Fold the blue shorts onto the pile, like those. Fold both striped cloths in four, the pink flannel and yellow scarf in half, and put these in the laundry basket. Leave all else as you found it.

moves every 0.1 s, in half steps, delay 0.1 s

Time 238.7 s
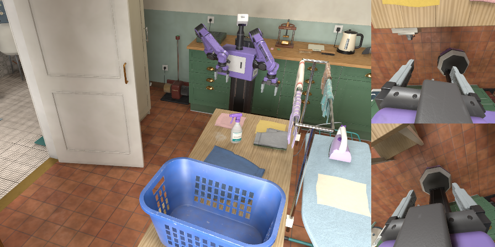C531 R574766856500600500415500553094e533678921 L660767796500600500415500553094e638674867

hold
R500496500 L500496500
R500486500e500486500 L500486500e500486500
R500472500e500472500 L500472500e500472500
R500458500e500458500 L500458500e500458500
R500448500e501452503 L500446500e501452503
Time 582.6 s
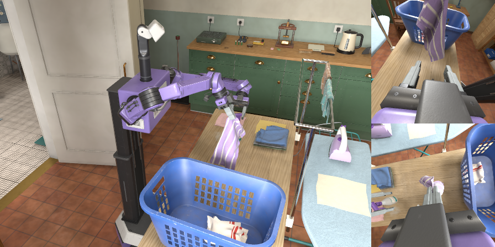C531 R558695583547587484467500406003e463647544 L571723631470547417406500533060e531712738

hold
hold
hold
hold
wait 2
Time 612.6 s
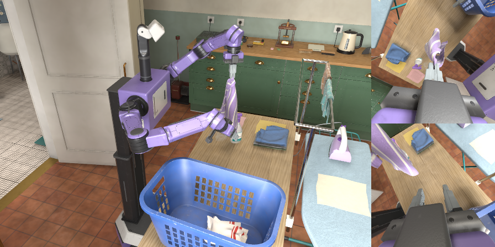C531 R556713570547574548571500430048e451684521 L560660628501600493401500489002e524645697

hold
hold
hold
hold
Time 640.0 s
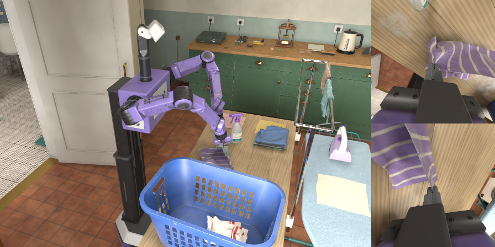C531 R556778615532595502594468507002e496661582 L545777665500600500518500402002e534675734

R448534498501506483500e493474572 L454532499e507512490
R453536498502504486500e504506511 L461534499e508514488
R457540498501504483500 L463538498e509518486
R461544498503506479500 L461544498e510522483
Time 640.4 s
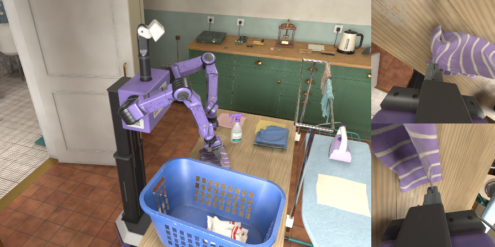C531 R547784615542591501591458504002e496661586 L537784666500600500518500402002e536678732

R465546499503504479500 L462548496e512526479
R467546500501504483500 L463550498e512530479
R469546501500502485500 L469548501e510532478
R471544502500502487500 L473548501e509532480
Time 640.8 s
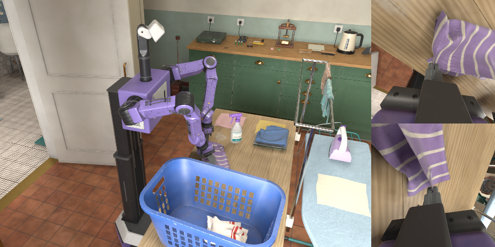C531 R541792615551586501586449501002e498670577 L531792665500600500518500402002e538681729

R473544501501502487500 L478546501e507534479
R478542499501502489500 L478546499e507532479
R486532498502500492500 L485532500e504526486
R494514499500500496500 L494516499
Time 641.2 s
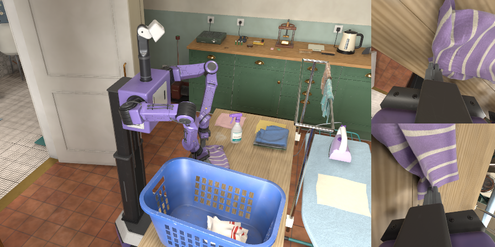C531 R536801615558581501581442500002e500683573 L526801665500600500518500402002e540688724

hold
R499500502
hold
hold
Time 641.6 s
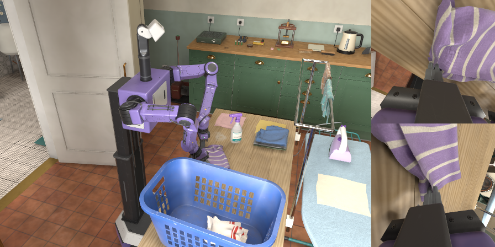C531 R536801615559581501581441500002e500684573 L526802665500600500518500402002e540689724

hold
R498500499500500500506 L498500504500500500510
R498500499500500500509 L499500506500500500518
L498500508
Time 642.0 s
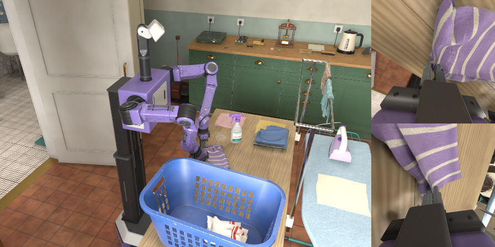C531 R536801615559581501581441500011e500684573 L526802666500600500518500402020e539689725

R498500499500500500504 L499500506500500500508
R496500500 L499500506
R494498499 L499498506500500500506
R485498500 L501490507
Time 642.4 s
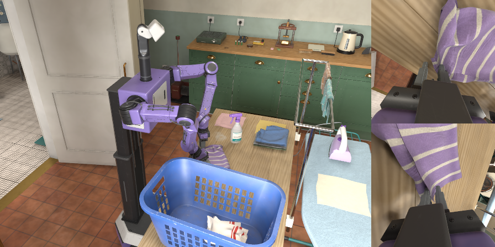C531 R535801615559581501581441500015e500684573 L526802667500600500518500402034e539689726

R478496501 L501484507500500500506
R471494500 L501478507
R470492499499500502504 L500474504500504500500
R475490497498498508500 L506468496500516500500
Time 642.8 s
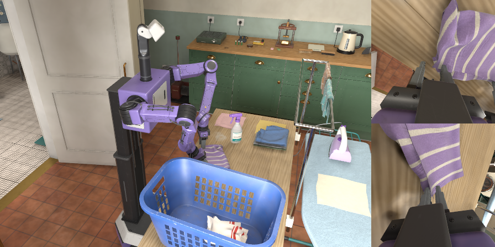C531 R530800615559581500581441501019e500684571 L526798668500600500517500401040e538686728

R479486497500496515504 L515462487501528498500
R482482496499496522500 L528456473501536498500e499474493
R483476494500496524504 L536452464502540501500
R485476495500494524500 L543454454502540501500
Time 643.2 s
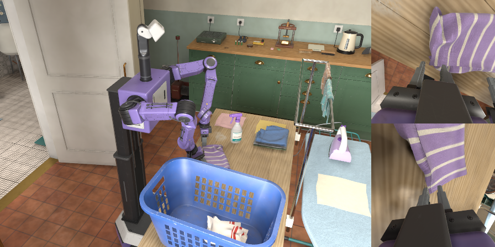C531 R527797614549587501587451503027e499676572 L530790664500600500496500400040e538681727

R489476495500494524500 L545462450500542500500
R491482496499496522500 L543476449500542500500
R493486497498496519505 L542490451500542500500e509510467
R493490497499496517500 L543498449500542500500e510518465
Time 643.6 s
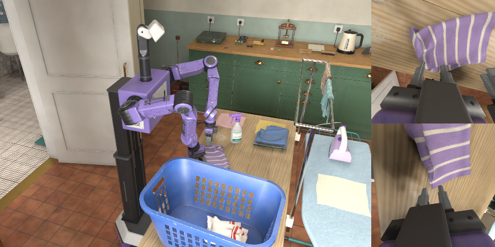C531 R525793613536593502593464506032e497666577 L539785655500600500469501405040e539679721

R495490496500498515500 L547500447500542500500e510522465
R495490496500498515500 L546500444500542500500
R495492496498498514504e492472545 L546500442500542500500
R495494497497496516500e493476549 L545500441498542499500
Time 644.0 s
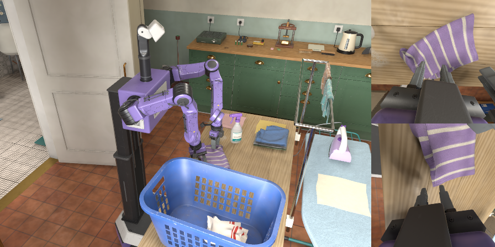C531 R524792612526596502596473508036e495660584 L547785644500600501445501417040e541683713

R496494498498498514500 L544500443498540499500
R499494497498498514500e494484537 L540498446498540499500
R498494499500498513503e496492514 L535500448500540500497
R500496500500498513500 L529500452500538500500
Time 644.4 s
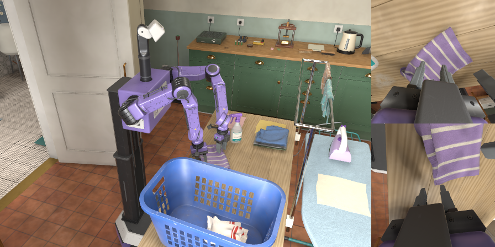C531 R523791612518598501598482509039e494658590 L554785635500600500427500432039e541686707

R498498499500498513500 L525500454500538500500
R498500499499498513500 L523502460498536499500
R501502498499498511500 L519504465498536499500
R504502502498498510500 L514510469499534497500e497530472
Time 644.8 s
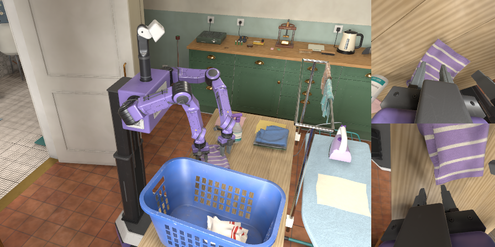C531 R523790612510599501599490511039e495660583 L559785627499600500413500451037e541690700

R505504503498500510500 L511516472501534498500
R507506503498500508500 L510522474500534500500
R508508502500500509500 L508524473500534500500
R510510502500500509500 L507526475498532499500
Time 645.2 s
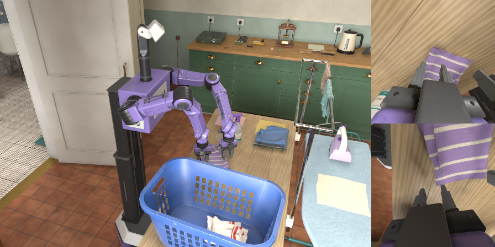C531 R525791612504600500599496511039e496665577 L561789621500600500403500475037e540697693

R510510502499500506500 L504526478500530500500
R506506501500500504500 L501516487500520500500
L500508496
L500500500
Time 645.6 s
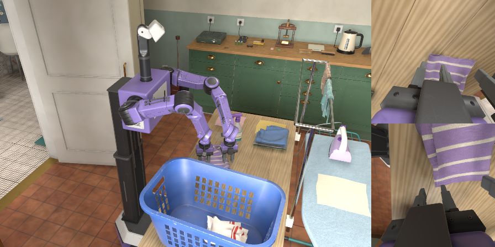C531 R526793613500600500599500511039e497668575 L562793618499600501401500489037e539700689

hold
hold
R516506499498506499500 L505520498500504500500
R531510499498510499497 L511538496500508500497
R531514499501512498500 L509550495499508502500
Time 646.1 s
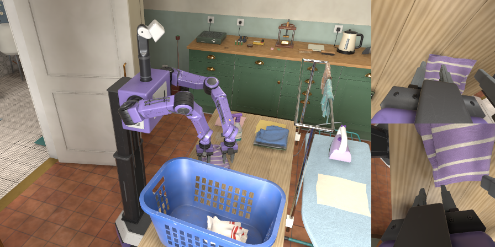C531 R527793612500600500600500509039e498670575 L562795618500600501400500490037e538703688

R520510500501508498500 L506546496498506499500e490536489
R507508499 L501540498
R502506501 L500532500500502500500
R500504500 L499520502
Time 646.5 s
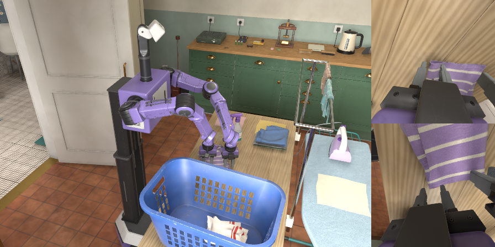C531 R531795612501600500600499505036e498672576 L563802617499600500400499494034e537708686

R500502500500502500500 L500508500500500500500
L500502500
hold
hold
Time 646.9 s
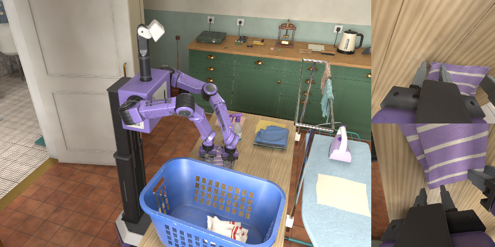C531 R531796612501600500600499504036e499672576 L563805617499600500400499494034e536709685

hold
L500502500500500500496
L498502499
L496502500500500500491
L494502499
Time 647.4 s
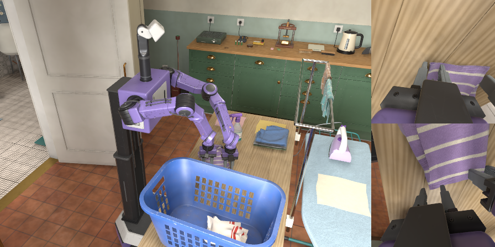C531 R531796612501600500600499504036e499672576 L563805617499600500400499494024e536709685

L494502499500500500492
L491502500
L491502500500500500494
L491502500
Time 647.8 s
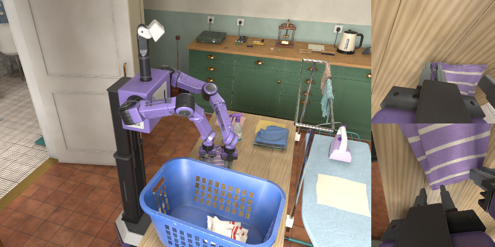C531 R531796612501600500600499504036e499672576 L562805617499600500400499494010e536709686

L491502500500500500496
L491502500
L491502500
L493502501
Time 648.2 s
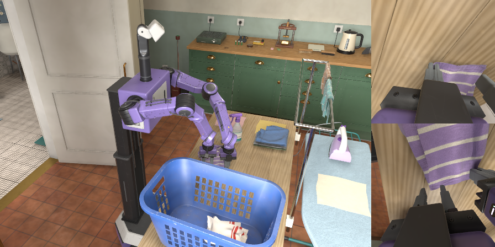C531 R531796612501600500600499504036e499672576 L560805617499600500400499494003e536708686

hold
L496502500
hold
hold
hold
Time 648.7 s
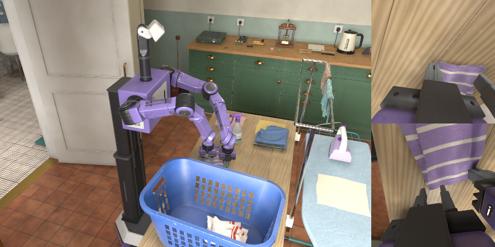C531 R531796612501600500600499504036e499672576 L560805617499600500400499494003e537708686

R500506500 L499500502501500507500
R499514502 L499498502500500515500
R499522502 L500496500500500524500
R499526502 L501496498497500530500
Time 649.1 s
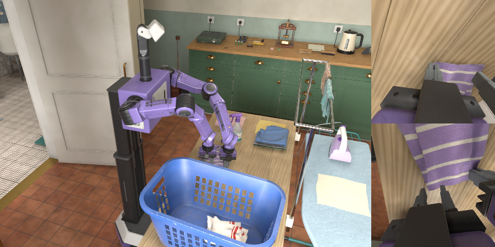C531 R531797613501600500600499504036e499673576 L559804617493600500400493494003e536709686

R500530500 L500496500499500526500
R498532499 L498496499497500521500
R500528500 L497496501498500514500
R500522500 L500498500499500511500
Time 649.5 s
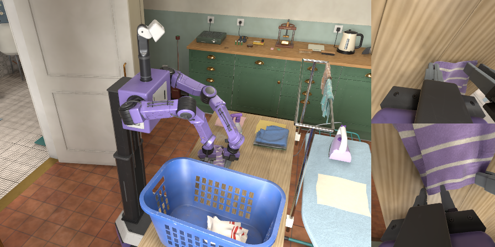C531 R531803613501600500600499504036e500678578 L559804617477597498403476495003e534713683

hold
R500506500
hold
hold
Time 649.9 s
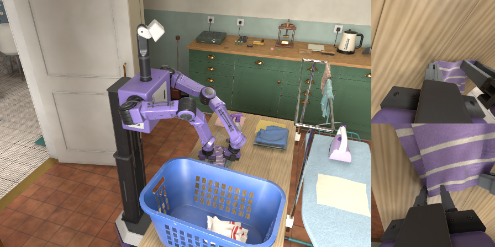C531 R531805613501600500600499504036e501679579 L559804617474597499404474495003e533714682

hold
L500500500
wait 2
R500504500500500500494
R502504501
R503504499500500500495
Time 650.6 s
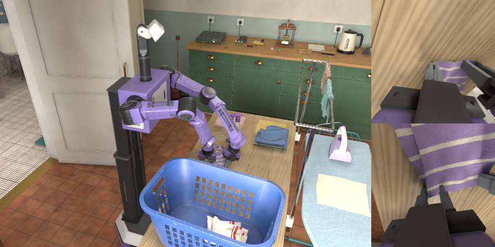C531 R531805613501600500600499504030e501679579 L559804617474597499404474495003e533714682

R504502500
R506504501501500503494
R506504501
R506504501500500500494
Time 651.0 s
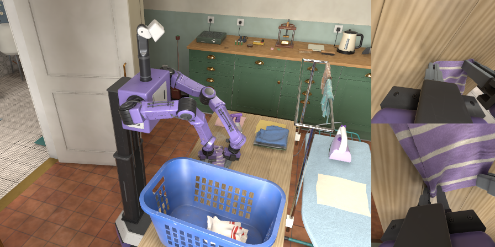C531 R532805613501600500600499504020e501679579 L559804617474597499404474495003e533714682

R507504499
R507504499500500500495
R507504499
R506504501500500500495
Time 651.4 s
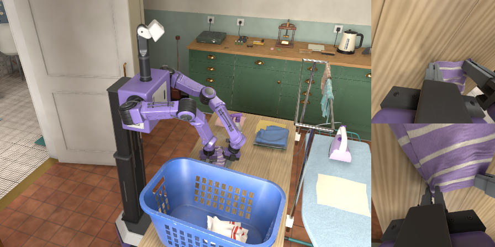C531 R533805613501600500600499504011e501680578 L559803617474597499404474495003e533714682

R509504500
R506504501
R507504499
R506504501
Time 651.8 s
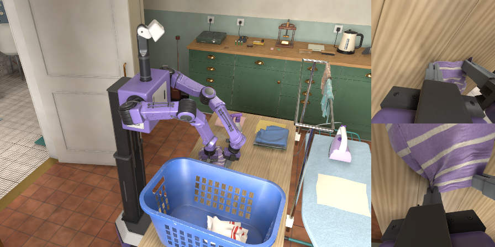C531 R534805613501600500600499504003e501681578 L559803617474597499404474495003e533714682

hold
hold
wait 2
R500486500 L501484503501500498500
R498464504499498497500 L500466504500500496500e518478528
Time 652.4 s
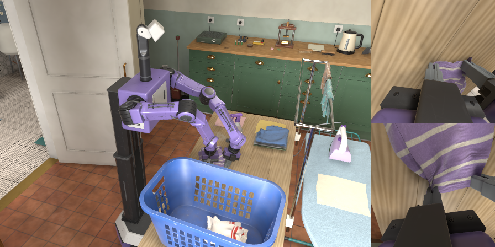C531 R535804613501600500600499504003e501680578 L559803617474597499404474495003e534713682

R498438508501496494500 L501444507500498491500e526462543
R496422514502496492500 L498430510500498491500
R495410515502496492500 L498416514502498492500
R495404520501494494500e473426492 L496408518501496494500
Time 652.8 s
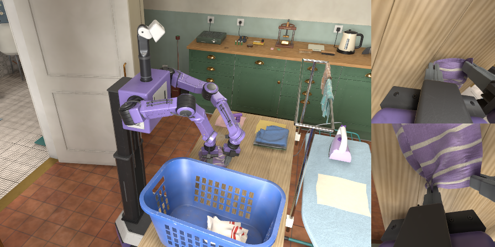C531 R535795614504600501600496506003e499672578 L559795618479598498402479494003e537708688

R496406522501494494500e471434491 L496408522501494494500
R498416523500494496500e473444492 L497416525500494496500
R498430523500496496500e476456495 L498428523502496496500
R497444521499496497500 L497440521501496498500
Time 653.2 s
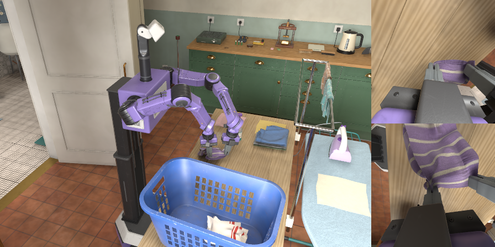C531 R534776619509600501599491510003e492656577 L559776623484599498402484491003e541693699

R499466513 L499464513
hold
hold
L501500498
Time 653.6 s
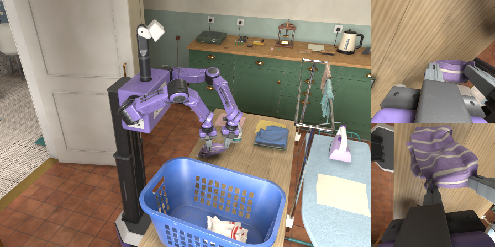C531 R534770621510599501599490511003e491654577 L558770625485599498402484489003e541690702

hold
hold
hold
hold
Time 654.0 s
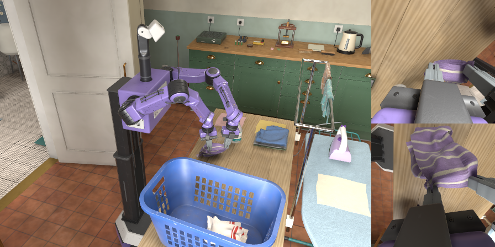C531 R534770621510599501599490511003e491654576 L559770625484599498402484489003e541690701

R494502499500500500511
R487502499500500500525
R481502498
R481500498500500500514
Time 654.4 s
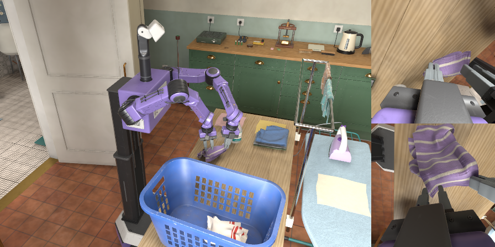C531 R532770620510599501599490511028e490653577 L559770625484599498402484489003e541690701

R478502499
R481502498500500500512
R483502499
R486502498
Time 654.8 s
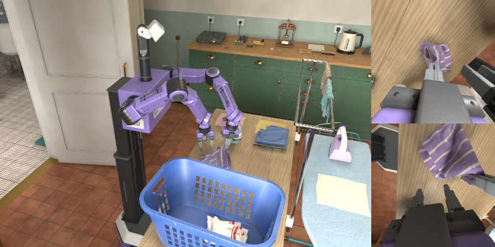C531 R529771620510599501599490511054e490652577 L559770625484599498402484489003e541690701

R489502499
R494500499
hold
hold
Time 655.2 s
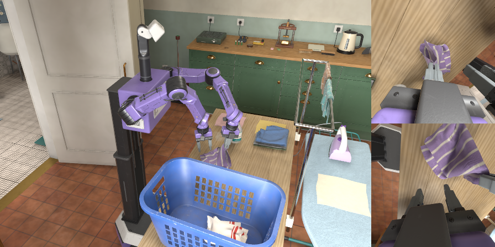C531 R527771620510599501599490511054e489651578 L559770625484599498402484489003e541690701

hold
R500490496506504501500 L499478506499496497500
R497478492512508503503 L500456513497490497500e499474535
R496468489518512504500 L499440517495486496500e499468546
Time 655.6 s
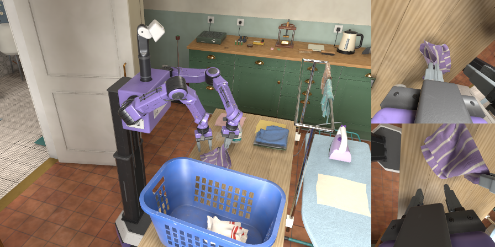C531 R527771620510599502599490510054e489651577 L559769625485599498402485489003e541689702

R496466489518512504500 L498438519494486495500e498466543
R499466488518514504500 L500436520494486495500e496464542
R499466488519514507500 L501434518494484495500e493466543
R501464489519514507500 L501430518494484495500
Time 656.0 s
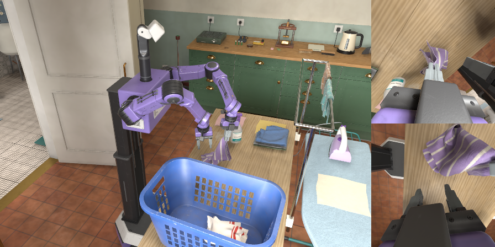C531 R527764617508599514600492500057e483650563 L559756629489599492403488479003e541681712

R501464489521514507503 L501428518494484495500
R502462490522516506500 L500424520494484495500
R502462490524518505500 L500424520494482495500
R505460494525518503500 L501424518494482493500e483468541
